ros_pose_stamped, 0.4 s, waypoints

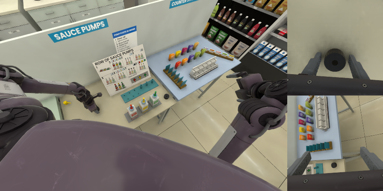R 494 -289 1192, 64 0 -77, -58 -65 -49, 110. L 309 487 796, 0 -1 -100, -66 -75 1, 60. Base. Camera 118 23 1579, 48 15 -87, 31 -95 0
right_pose: {position: {x: 0.4935, y: -0.2886, z: 1.1919}, orientation: {x: -0.854, y: 0.391, z: -0.311, w: 0.143}}
right_gripper: {position: 0.1100}
left_pose: {position: {x: 0.3093, y: 0.4869, z: 0.7956}, orientation: {x: 0.935, y: -0.355, z: -0.001, w: 0.003}}
left_gripper: {position: 0.0600}
base: {forward: 0.0000, left: 0.0000, turn_left: 0.000}

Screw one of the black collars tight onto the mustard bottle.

right_pose: {position: {x: 0.4938, y: -0.2885, z: 1.1917}, orientation: {x: -0.854, y: 0.391, z: -0.311, w: 0.143}}
left_pose: {position: {x: 0.3094, y: 0.4869, z: 0.7960}, orientation: {x: 0.935, y: -0.355, z: -0.001, w: 0.000}}
left_gripper: {position: 0.0380}
base: {forward: 0.0000, left: -0.0001, turn_left: 0.000}
